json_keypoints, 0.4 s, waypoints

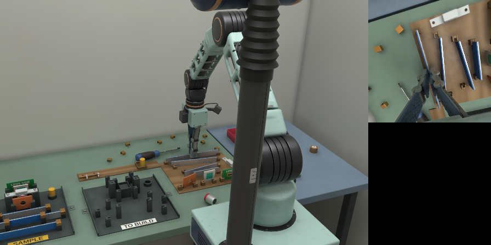R 569 -50 34, 0 0 -100, -100 1 0, 4. Base. Camera -694 529 803, 83 -36 -43, -38 -92 3
{"arm": {"points": [569.4, -49.3, 153.6, 581.3, -49.6, 33.6, 557.4, -49.5, 33.6]}, "base": [0.0, 0.0, 0.000]}

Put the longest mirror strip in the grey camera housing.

{"arm": {"points": [569.2, -49.3, 157.7, 579.5, -49.6, 37.7, 559.3, -49.5, 37.7]}, "base": [-0.5, -0.2, 0.000]}
